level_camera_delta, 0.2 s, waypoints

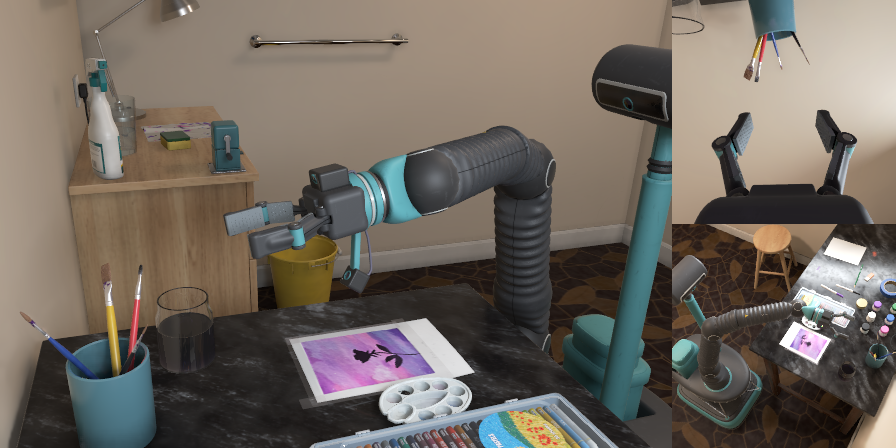R -96 250 618, -89 13 -43, 42 -10 -90, 80. Camera 465, 0 36 93, 100 -1 0

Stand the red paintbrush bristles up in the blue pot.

done
